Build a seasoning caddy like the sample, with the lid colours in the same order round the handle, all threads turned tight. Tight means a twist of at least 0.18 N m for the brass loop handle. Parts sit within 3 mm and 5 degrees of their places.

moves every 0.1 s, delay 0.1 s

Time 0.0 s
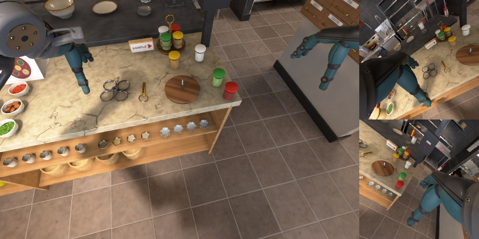C560 R583577335500600500477500597096t515488623i521606624m504606625r487607622e642543239 L438578332500600500523500403096t515512623i521394624m504394625r487393622e389572248 E487560

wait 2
Li501500500r500511501
Li502500500m501500500r500542494
Lm502500500r502564467
Li502500500r503553448
Lr503526454
Lr501504475
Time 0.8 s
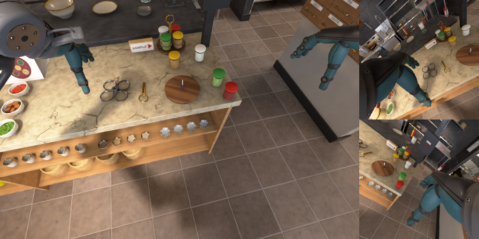C560 R583577335500600500477500597096t515488623i521606624m504606625r487607622e642543239 L438578332500600500523500403096t515512623i523394624m506394625r489456593e389572248 E487560

Lr500500492
Lr500499496
hold
Ri501500500r500489501
Ri502500500m501500500r500458494
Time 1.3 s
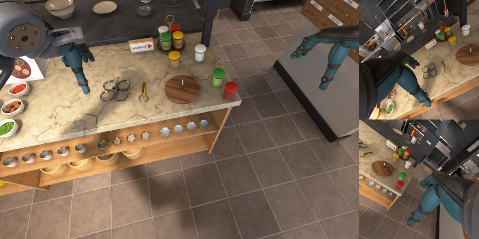C560 R583577335500600500477500597096t515488623i521606624m504606625r487607622e642543239 L438578332500600500523500403096t515512623i524395624m506394625r490459566e389572248 E487560

Rm502500500r502436467
Rm502500500r503447447
Ri501500500r502475456
Rr501495477
Rr500499493
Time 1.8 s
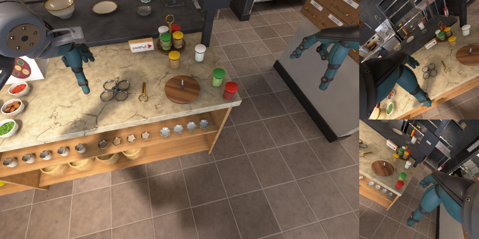C560 R583577335500600500477500597096t515488623i523605624m506606625r490540573e642543239 L438578332500600500523500403096t515512623i524395624m506394625r490459566e389572248 E487560

Rr500500495
Rr500501496 E510497
E535490
E567482
E592475
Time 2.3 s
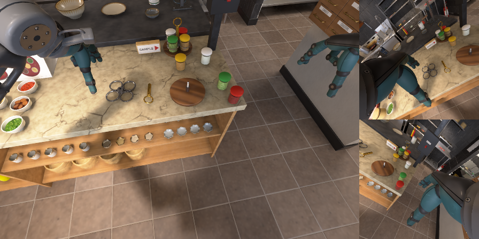C559 R590577329500600500484500599096t515488623i524605624m506606625r490540566e642543228 L446579336500600500516500401096t515512623i524395624m506394625r490459566e390572256 E491558

E598473
E582477
hold
hold
hold
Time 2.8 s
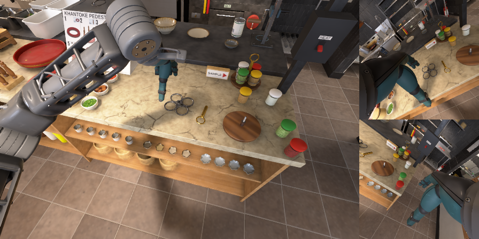C552 R621579282500600500526500597096t515488623i524605624m506606625r490540566e627545169 L492581347500600500475500403096t515512623i524395624m506394625r490459566e408574296 E515552

hold
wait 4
R501501500
R504504501501500501500
R507507503503500501500
R509511504504499502500
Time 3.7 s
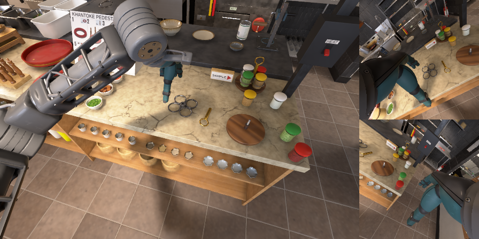C552 R622580280499600501527500596096t515488623i524605624m506606625r490540566e627547167 L493581347500600500473500404096t515512623i524395624m506394625r490459566e409574298 E516552

R509515506505499502500
R508518510506498502500e505522499
R505521514507497502500e506527503
R501524518507495502500e507532507
R495525522508493502500e507531511
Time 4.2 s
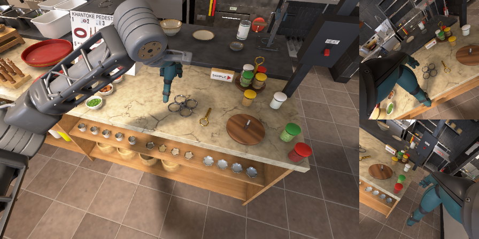C552 R626588285495599510524491597096t515488623i524605624m506606625r490540566e629558167 L493581347500600500473500404096t515512623i524395624m506394625r490459566e409574298 E516552

R488525526508492501500
R481523530508491500500e506529520
R475522532507490499500e504526524 Le500499501
R470518533507489497500e503521527
R468514532507489496500e502515527
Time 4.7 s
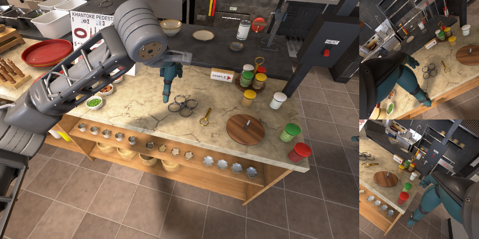C552 R620600298491597522511479597096t515488623i524605624m506606625r490540566e632574176 L493581347500600500473500404096t515512623i524395624m506394625r490459566e409574298 E516552

R467512529506489496500e501512525
R468509525506489496500e500507523
R471507521505491497500e499507521
R476504516504493497500e499504517
R483503511503495497500e499502513
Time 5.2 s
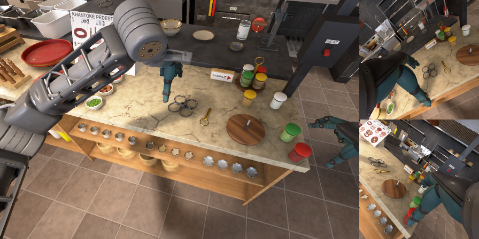C552 R601606315493595531488468594096t515488623i524605624m506606625r490540566e632580190 L493581347500600500473500404096t515512623i524395624m506394625r490459566e409574298 E516552

R490501506502497498500e500499506
Re500499502
R499500500
hold
hold
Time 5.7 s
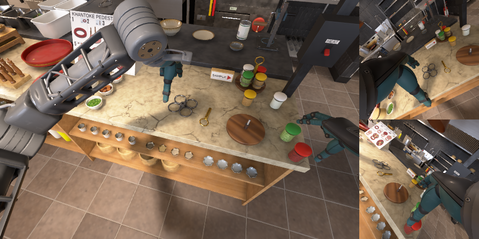C552 R596607318494594534483466592096t515488623i524605624m506606625r490540566e632580193 L493580347500600500473500404096t515512623i524395624m506394625r490459566e409574298 E516552

L500505504t500496501i500506501m500505500
R500500500 L501511509500501500500t500488501i500515501m500512500
L502521517500503500500t500489501i500514501m500512500
L504530524500504500500t500487500i500511500m500512500
L504537530500503500500t500488500i500511500m500512500
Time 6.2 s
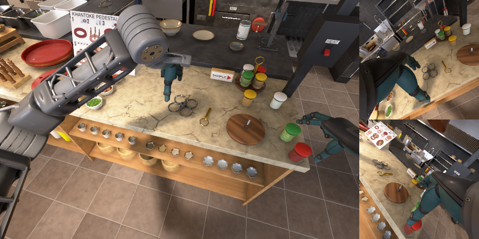C552 R596607318494594534483465592096t515488623i524605624m506606625r490540566e632580193 L494585351500600500471500404082t515503624i524408626m506404625r490459566e409576298 E516552

L505540534500503500500t500487500i500511500m500512500
L505541535500504500500t500486500i500511500m500512500
L505541534501505500500t500488500i500510500m500512500e510513500
L504541534501505500500t500491500i500505500m500505500e511511500
L504541534501505499500t500498500i500504500m500505500e514510501
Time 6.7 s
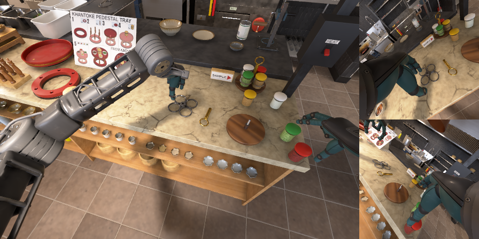C552 R596607318494594534483466592096t515488623i524605624m506606625r490540566e632580193 L496606368499600499464499407047t515484624i524423626m506421625r490459566e414584298 E516552

L505541535501505499500t500498500m500503500
L505540535501505500500t500496499i500505499m500504499r500500499
L504537533501505500500t500498500i500501500m500501500r500501500
L503534528501505500500
L502525519
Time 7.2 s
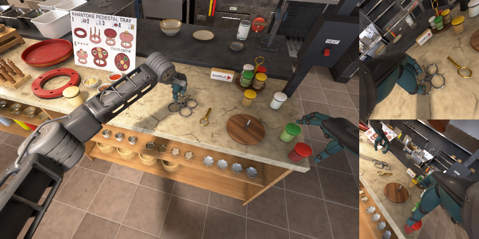C552 R596607318494594534483466592096t515488623i524605624m506606625r490540566e632580193 L499627386500600500456499410035t515478624i524429625m506427625r490460566e426589299 E516552

L501516511501502500500
L500507505
hold
L500500500
hold
hold
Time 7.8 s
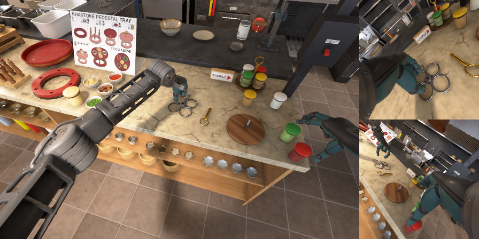C552 R596607318494594534483465592096t515488623i524605624m506606625r490540566e632580193 L499635392500600500452500412036t515479624i524428626m506427625r490460566e432590299 E516552

R499500501500499500500 L498500500 B500500499
R498500502 L496500501 B500500498
R496500503500499500500 L494500501 B500500496
R495500504500499500500 L493499500499499500500 B500500494
R494500506500499500500 L491500500499498500500 B500500493
